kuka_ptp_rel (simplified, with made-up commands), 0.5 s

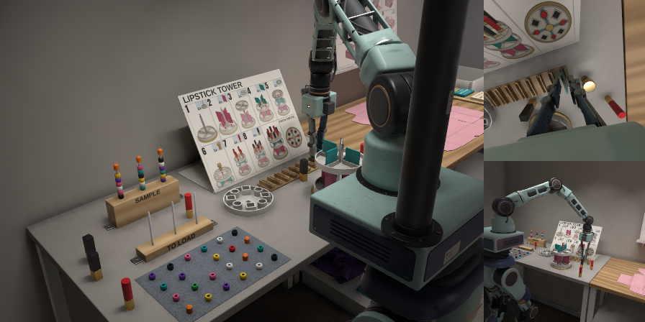R joints 27 60 -14 76 18 46 -46, 517 -348 796, 0 1 -100, -2 -100 -1, 20. Torso joints 370. Base. Camera -368 711 1408, 69 -58 -43, -65 -76 -3

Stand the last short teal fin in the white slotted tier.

PTP_REL {A1 -0.03, A2 0.00, A3 -0.02, A4 -0.03, A5 -0.02, A6 0.05, A7 0.03}
GRIP(0.0)
